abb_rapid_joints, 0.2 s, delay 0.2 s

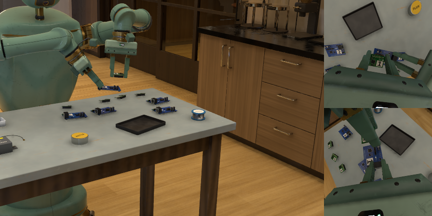R joints 114 24 -84 94 -107 69 -14, 599 37 133, 27 57 -78, 92 -39 3, 20. L joints 128 24 -94 76 139 -104 62, 632 99 168, 14 -16 -98, -40 -91 10, 39. Torso joints 162. Camera 2088 -771 594, -77 56 -31, 58 81 3
T_ROB_R: MoveAbsJ [113.8,24.0,-84.1,94.3,-107.3,69.3,-14.4], vmax, fine, tool0;
T_ROB_R: g_MoveTo 19.7;
T_ROB_L: MoveAbsJ [128.2,23.8,-94.3,75.6,139.2,-104.0,61.5], vmax, fine, tool0;
T_ROB_L: g_MoveTo 38.7;
Set_torso [162.1];

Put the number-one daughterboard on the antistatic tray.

T_ROB_R: g_MoveTo 9.1;
T_ROB_L: MoveAbsJ [121.3,17.6,-93.8,56.9,130.3,-102.6,49.2], vmax, fine, tool0;
T_ROB_L: g_MoveTo 27.1;
